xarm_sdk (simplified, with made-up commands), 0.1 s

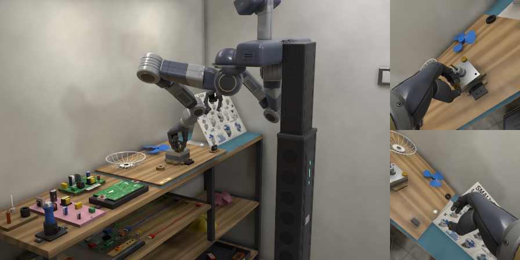R 406 -236 1042, 0 0 -100, 98 21 0, 29, tips 15 25 124, 24 69 125, 6 69 125, -10 41 66, -21 39 59. L 404 82 912, -1 0 -100, -99 11 1, 11, tips 17 -34 124, 24 -61 125, 5 -61 125, -9 -40 61, -21 -39 55. Base. Camera -680 1646 1476, 52 -82 -24, -84 -53 -2
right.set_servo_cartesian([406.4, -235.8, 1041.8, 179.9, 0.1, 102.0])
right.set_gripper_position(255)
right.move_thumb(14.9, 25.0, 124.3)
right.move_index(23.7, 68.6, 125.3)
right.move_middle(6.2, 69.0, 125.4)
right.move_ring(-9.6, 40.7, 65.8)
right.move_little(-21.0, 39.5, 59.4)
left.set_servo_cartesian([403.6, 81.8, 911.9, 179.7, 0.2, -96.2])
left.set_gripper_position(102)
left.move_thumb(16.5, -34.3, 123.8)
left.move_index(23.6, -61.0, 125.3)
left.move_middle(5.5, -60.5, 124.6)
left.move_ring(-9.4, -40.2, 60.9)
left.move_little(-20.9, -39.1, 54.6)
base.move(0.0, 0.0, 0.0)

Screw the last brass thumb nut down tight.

right.set_servo_cartesian([406.4, -236.3, 1041.6, 179.9, 0.1, 102.0])
right.set_gripper_position(256)
right.move_thumb(15.0, 25.2, 124.4)
right.move_index(23.6, 68.1, 126.0)
right.move_middle(6.2, 69.4, 125.4)
right.move_ring(-9.6, 40.8, 65.4)
right.move_little(-21.7, 39.5, 59.5)
left.set_servo_cartesian([405.0, 81.3, 912.5, 179.9, -0.2, -84.9])
left.set_gripper_position(129)
left.move_thumb(16.4, -31.6, 123.8)
left.move_index(23.6, -62.5, 125.3)
left.move_middle(5.6, -62.6, 124.6)
left.move_ring(-9.5, -40.2, 63.0)
left.move_little(-20.0, -39.0, 55.1)
